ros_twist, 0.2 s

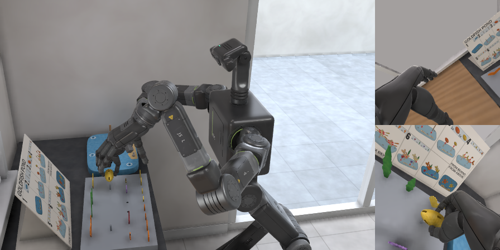R 492 -152 95, 2 0 -100, 100 -8 2, 18, tips 15 24 124, 16 70 125, 6 44 65, -10 40 58, -21 40 53. L 455 381 482, 0 0 -100, -100 0 0, 96, tips 15 12 123, 21 -106 124, 4 -106 125, -13 -107 122, -28 -104 102. Base. Camera 500 1346 1089, -20 -87 -46, -98 20 3

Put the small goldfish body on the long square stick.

right_twist: {linear: {x: -0.010, y: -0.170, z: 0.133}, angular: {x: -0.01, y: 0.00, z: -0.45}}
right_gripper: {position: 0.003}
right_thumb: {thumb_x: 0.000, thumb_y: 0.000, thumb_z: 0.000}
right_index: {index_x: 0.000, index_y: 0.000, index_z: 0.000}
right_middle: {middle_x: 0.000, middle_y: 0.000, middle_z: 0.000}
right_ring: {ring_x: -0.002, ring_y: 0.004, ring_z: -0.005}
right_little: {little_x: 0.000, little_y: 0.000, little_z: 0.000}
left_twist: {linear: {x: 0.000, y: 0.000, z: 0.000}, angular: {x: 0.00, y: 0.00, z: 0.00}}
left_gripper: {position: 0.096}
left_thumb: {thumb_x: 0.000, thumb_y: 0.000, thumb_z: 0.000}
left_index: {index_x: 0.000, index_y: 0.000, index_z: 0.000}
left_middle: {middle_x: 0.000, middle_y: 0.000, middle_z: 0.000}
left_ring: {ring_x: 0.000, ring_y: 0.000, ring_z: 0.000}
left_little: {little_x: 0.000, little_y: 0.000, little_z: 0.000}
cmd_vel: {linear: {x: 0.000, y: 0.000}, angular: {z: 0.00}}
